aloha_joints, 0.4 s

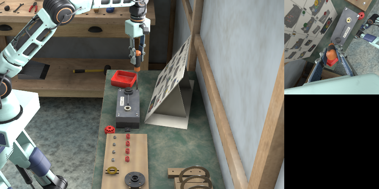R joints -31 41 22 61 -14 80 87, 474 410 240, 0 0 -100, -60 -80 0, 32. Torso joints 367. Base. Camera 799 -1054 1051, -16 81 -56, 98 22 3
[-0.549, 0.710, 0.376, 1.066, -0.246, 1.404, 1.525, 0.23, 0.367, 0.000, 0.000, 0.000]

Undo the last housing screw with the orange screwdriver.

[-0.461, 0.742, 0.546, 1.069, -0.361, 1.427, 0.608, 0.00, 0.367, 0.000, 0.000, 0.000]
